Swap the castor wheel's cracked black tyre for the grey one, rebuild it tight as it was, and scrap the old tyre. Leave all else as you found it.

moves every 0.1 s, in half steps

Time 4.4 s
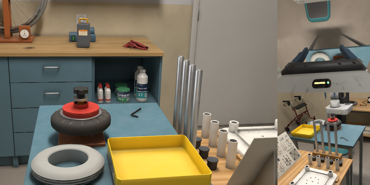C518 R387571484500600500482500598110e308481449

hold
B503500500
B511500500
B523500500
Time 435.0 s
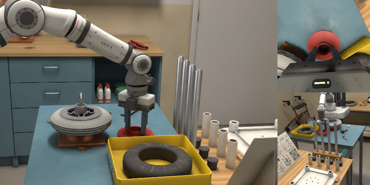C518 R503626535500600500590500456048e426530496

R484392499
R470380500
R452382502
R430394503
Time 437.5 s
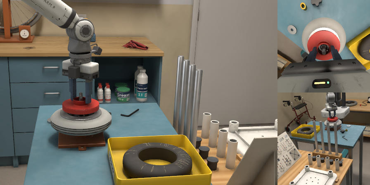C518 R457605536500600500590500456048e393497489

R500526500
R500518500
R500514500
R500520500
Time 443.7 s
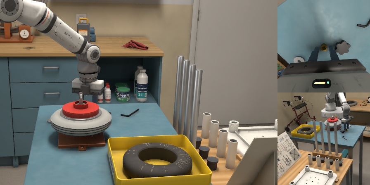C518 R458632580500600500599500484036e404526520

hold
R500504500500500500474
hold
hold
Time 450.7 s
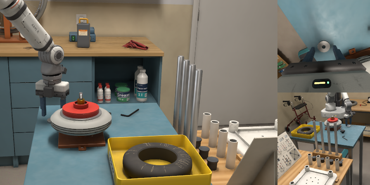C518 R427631570500600500599500484062e388508514

R500518500
R500522500
R500520500
hold
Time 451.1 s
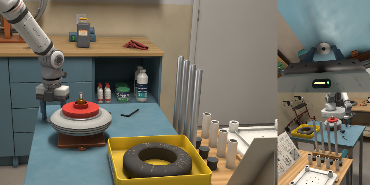C518 R427635570500600500599500484062e389510516

R500504500500500500474
hold
hold
hold
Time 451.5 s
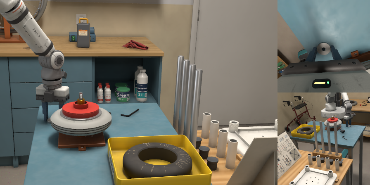C518 R427636570500600500599500484048e390511516

hold
hold
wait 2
R500478500
R500452498
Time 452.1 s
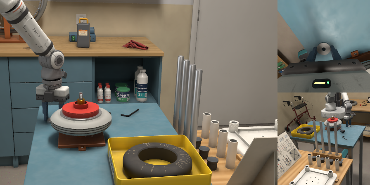C518 R427635570500600500599500484047e389510515

R504418496
R507398489
R519386481
R528386468
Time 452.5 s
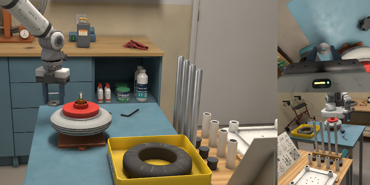C518 R429615568500600501599500484047e385502507

R541394455
R552408442
R565428429
R574446420
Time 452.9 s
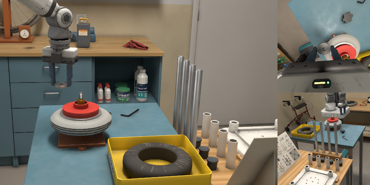C518 R439596557500600501599500484047e384495495

R578466416
R576480416
R563494429
R546502448
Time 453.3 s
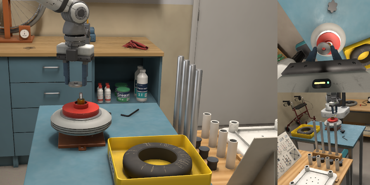C518 R454591540499600501599501484047e388494487

R526512472
R509518489
R502514498
hold
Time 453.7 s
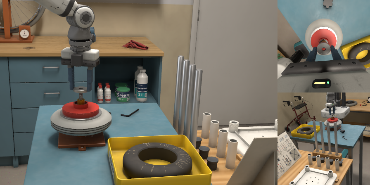C518 R457594536500600500599500484047e390495487

hold
hold
hold
R498510500
R498520500
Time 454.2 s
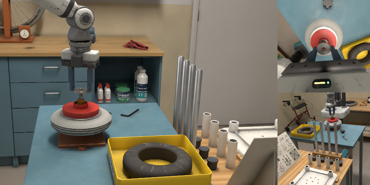C518 R457596536500600500599500484047e390495487

R498528500
R500526500
R500524500
R500518500
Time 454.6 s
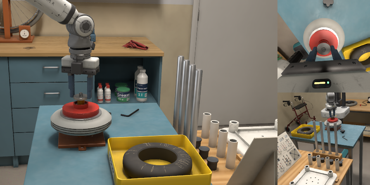C518 R457601536500600500599500484047e392496488

R500510500
hold
hold
R500500500
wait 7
R500500500500500500515
hold
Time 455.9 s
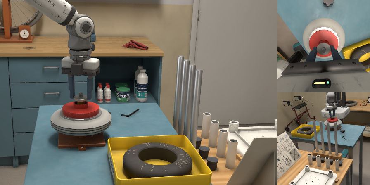C518 R457601536500600500599500484047e392496489

hold
hold
hold
hold
R500494500
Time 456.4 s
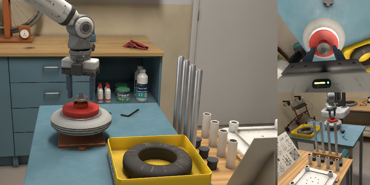C518 R457601536500600500599500484062e392496489

R500476500
R500460500
R498458500500498500500
R500468502498490500497
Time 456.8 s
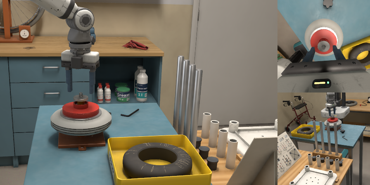C518 R457595536500600500599500484062e390495487

R505480514498472500500
R510490525500448500500
R513496539500422500500
R518500547500404500500
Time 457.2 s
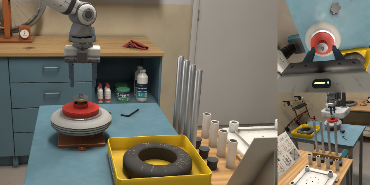C518 R459592541500600500598500519059e392496490

R518502551500396500500
R520504551500392500500
R518506551500392500500
R518508553500392500500
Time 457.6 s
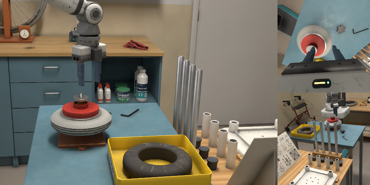C518 R463593550500600499566501575059e396502496

R520512553502392500500
R520516551502392500500
R520522551500392500500
R518526551500392498500
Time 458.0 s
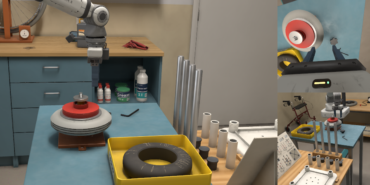C518 R467596562499600500486500599059e401509504

R520536551500392498500
R518548551500394500500
R518570551500398500500
R517588545500408500500
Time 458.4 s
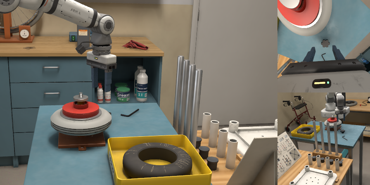C518 R471604572500600499428500569059e407520512

R512594529502434500500
R507586518502462500500
R503562508500484498500
R500540502500494498500
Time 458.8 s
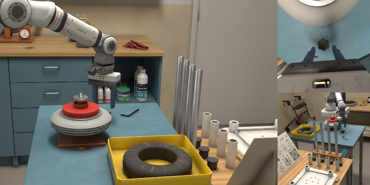C518 R473624578500600499406500533059e411531517

hold
R500506498
R500500500
hold
